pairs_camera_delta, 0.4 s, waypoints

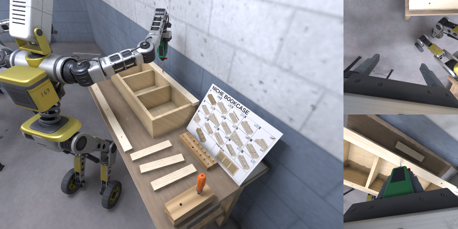R -59 -396 1193, 1 74 67, 95 20 -23, 42. L -801 -391 1245, 0 75 67, 29 64 -71, 110. Base. Camera 810, 1 -75 -66

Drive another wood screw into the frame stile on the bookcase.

R: position x=+2 y=+13 z=+13 rotation rx=-0.5 ry=-0.3 rz=+0.9 grip=-10 | L: position x=+2 y=-1 z=+1 rotation rx=-0.1 ry=-0.1 rz=+0.1 | base forward=+0 left=+0 turn_left=+0.0
